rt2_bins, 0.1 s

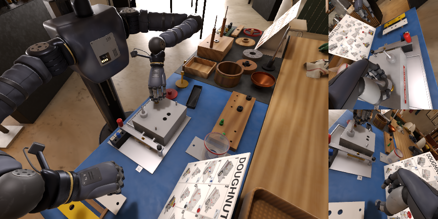R 543 -371 167, 0 0 -100, 34 94 0, 18, tips 15 24 124, 15 70 125, 6 44 74, -10 40 66, -21 38 59. L 384 10 124, -1 0 -100, -55 84 0, 26, tips 15 -27 124, 21 -68 125, 4 -69 125, -13 -62 122, -28 -64 109. Base. Camera 762 -371 625, -43 50 -75, 80 60 -5

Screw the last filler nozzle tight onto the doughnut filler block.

0 128 128 128 128 128 128 205 128 128 128 128 128 128 128 128 128 128 128 128 128 128 128 128 129 127 128 128 128 224 128 128 128 128 128 128 128 128 128 128 128 128 128 128 128 128 128 128
